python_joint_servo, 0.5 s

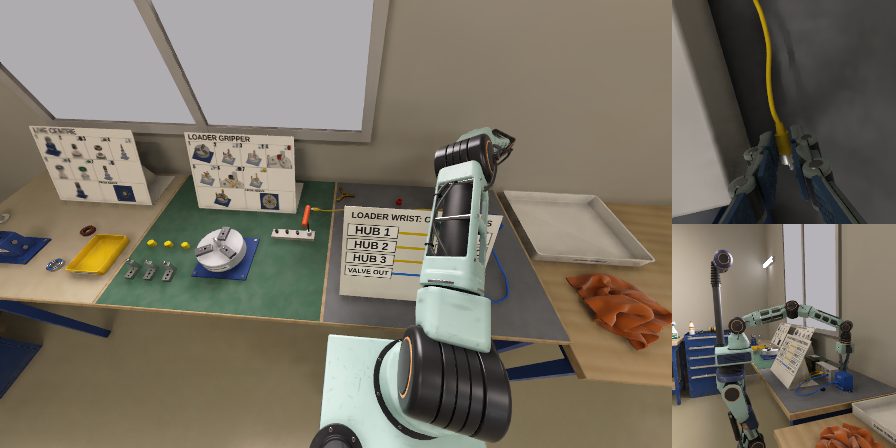R joints 9 72 -41 52 48 73 45, 630 -255 903, -1 12 -99, 100 1 -1, 14. Torso joints 430. Base. Camera -5 141 1559, 62 5 -79, 8 -100 0
arm.servo_j([0.164, 1.262, -0.713, 0.903, 0.829, 1.275, 0.779])
arm.gripper.move(0.014)
torso.move(0.430)
base.move(0.000, 0.000, 0.000)

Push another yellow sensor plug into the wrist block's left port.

arm.servo_j([0.150, 1.244, -0.747, 0.911, 0.844, 1.306, 0.765])
arm.gripper.move(0.000)
